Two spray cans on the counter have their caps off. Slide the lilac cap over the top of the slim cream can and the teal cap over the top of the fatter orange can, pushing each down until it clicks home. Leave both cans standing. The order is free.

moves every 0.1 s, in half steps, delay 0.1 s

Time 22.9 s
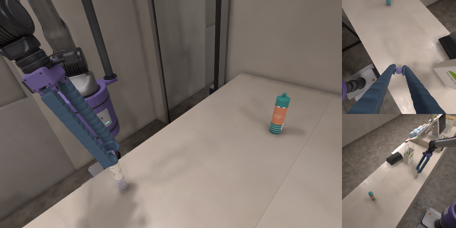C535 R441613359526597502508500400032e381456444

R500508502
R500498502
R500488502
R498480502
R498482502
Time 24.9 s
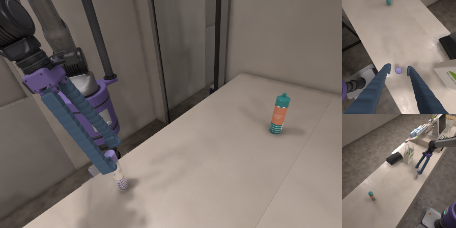C535 R441614359526597502509500400083e381456444

R486458500
R468432500
R448414498
R438410497
R438420497
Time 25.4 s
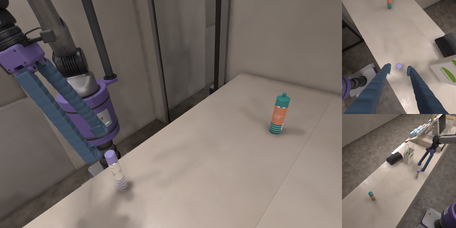C535 R433598358527596502508499400083e376452450

R452438496
R468458498
R486478500
R496494502
hold
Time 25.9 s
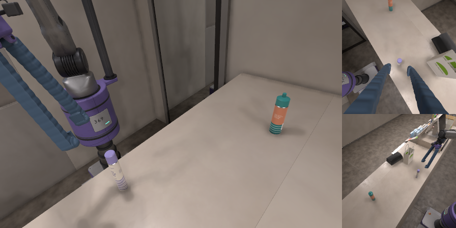C535 R424586358527596502508500400083e371449455

R500498500
hold
hold
hold
hold
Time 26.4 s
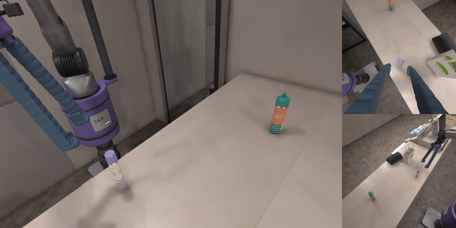C535 R424586357526597502509500400083e371449455

hold
hold
hold
hold
hold
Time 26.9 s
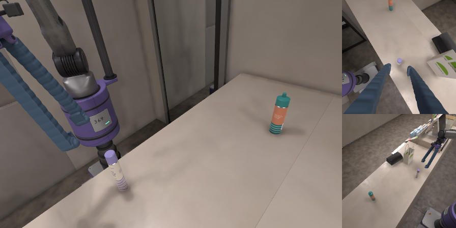C535 R424586357526596502509500400083e371449455

done
